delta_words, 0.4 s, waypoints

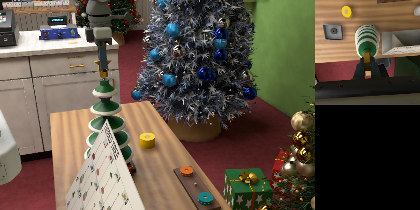R -172 307 987, 0 100 0, 32 0 -95, 12. Camera 1429, 0 41 91, 100 0 0

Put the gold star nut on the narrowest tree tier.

R down 3 close 11
